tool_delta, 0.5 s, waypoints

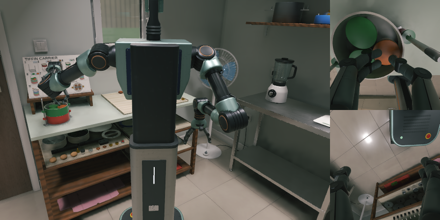R 210 671 1168, 0 100 0, -100 0 -8, 126, tips 0 -75 146, 12 74 147, -12 74 147. L -666 537 1392, 0 100 0, 86 0 50, 12, tips 0 15 146, 12 -14 147, -12 -14 147. Base. Camera 1465, 1 38 93, 100 -3 0

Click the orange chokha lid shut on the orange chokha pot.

R501501500500500500500i500500500m500500500 L501504521500500500501t500500500i500500500m500500500 B500500500
